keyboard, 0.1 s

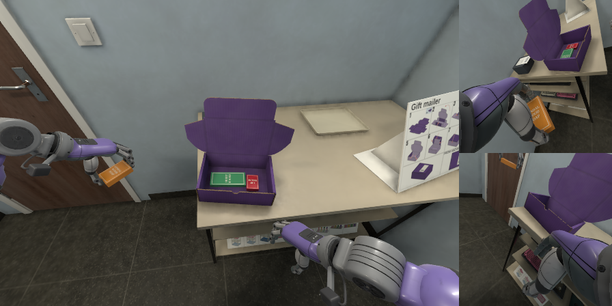R 145 526 142, -13 99 -7, -48 0 88, 67, tips 15 7 124, 21 86 125, 4 92 125, -13 92 122. L -329 410 323, -1 100 0, -64 -1 -77, 71, tips 15 -4 124, 21 -90 126, 4 -90 125, -13 -90 121. Base. Camera 1357, 0 72 70, 100 0 0

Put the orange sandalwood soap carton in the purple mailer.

R> d6 r14 w15 q1 x23 thumb 0 4 0 index 0 -4 0 middle 0 -4 0 ring 0 -4 0 L> d18 e4 x15
